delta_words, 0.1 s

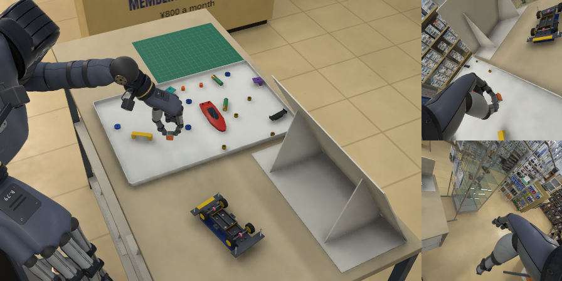R -190 542 341, 0 100 0, 91 0 -43, 96, tips 15 -12 123, 21 106 124, 4 106 125, -13 107 122, -28 104 102. L -113 944 1000, 0 100 0, -100 0 1, 6, tips 15 -33 124, 16 -63 125, 6 -45 63, -10 -41 57, -22 -41 52. Base. Camera 1010, 0 70 71, 100 0 0

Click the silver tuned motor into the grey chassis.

R right 0t500500500 L right 27 up 11 near 46 cw 8 close 6t502487496i501513496m500500500r500498499l501501501 B500500500
